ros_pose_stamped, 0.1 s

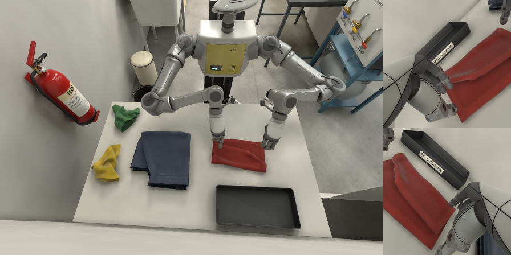R 576 -29 78, 4 0 -100, 99 13 4, 72, tips 9 -9 133, 16 110 135, 6 47 81, -11 43 73. L 592 201 78, 3 -1 -100, -97 24 -4, 30, tips 15 -27 134, 25 -74 135, 6 -73 135, -11 -74 132. Base. Camera 991 -107 919, -48 -7 -87, -6 100 -4
right_pose: {position: {x: 0.5763, y: -0.0288, z: 0.0780}, orientation: {x: 0.660, y: 0.751, z: 0.013, w: 0.014}}
right_gripper: {position: 0.0719}
right_thumb: {thumb_x: 0.0088, thumb_y: -0.0095, thumb_z: 0.1332}
right_index: {index_x: 0.0163, index_y: 0.1102, index_z: 0.1349}
right_middle: {middle_x: 0.0065, middle_y: 0.0470, middle_z: 0.0807}
right_ring: {ring_x: -0.0109, ring_y: 0.0431, ring_z: 0.0726}
left_pose: {position: {x: 0.5917, y: 0.2009, z: 0.0778}, orientation: {x: -0.617, y: 0.787, z: -0.015, w: 0.010}}
left_gripper: {position: 0.0301}
left_thumb: {thumb_x: 0.0148, thumb_y: -0.0274, thumb_z: 0.1341}
left_index: {index_x: 0.0248, index_y: -0.0740, index_z: 0.1353}
left_middle: {middle_x: 0.0065, middle_y: -0.0733, middle_z: 0.1351}
left_ring: {ring_x: -0.0111, ring_y: -0.0737, ring_z: 0.1316}
base: {forward: 0.0000, left: 0.0000, turn_left: 0.000}

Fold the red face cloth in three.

right_pose: {position: {x: 0.5748, y: -0.0286, z: 0.0772}, orientation: {x: 0.659, y: 0.752, z: 0.013, w: 0.014}}
right_gripper: {position: 0.0599}
right_thumb: {thumb_x: 0.0104, thumb_y: 0.0000, thumb_z: 0.1338}
right_index: {index_x: 0.0163, index_y: 0.1016, index_z: 0.1356}
right_middle: {middle_x: 0.0065, middle_y: 0.0473, middle_z: 0.0807}
right_ring: {ring_x: -0.0109, ring_y: 0.0435, ring_z: 0.0717}
left_pose: {position: {x: 0.5916, y: 0.2001, z: 0.0762}, orientation: {x: -0.617, y: 0.787, z: -0.015, w: 0.010}}
left_gripper: {position: 0.0242}
left_thumb: {thumb_x: 0.0148, thumb_y: -0.0309, thumb_z: 0.1336}
left_index: {index_x: 0.0247, index_y: -0.0725, index_z: 0.1353}
left_middle: {middle_x: 0.0065, middle_y: -0.0723, middle_z: 0.1351}
left_ring: {ring_x: -0.0110, ring_y: -0.0739, ring_z: 0.1316}
base: {forward: 0.0000, left: 0.0001, turn_left: 0.000}
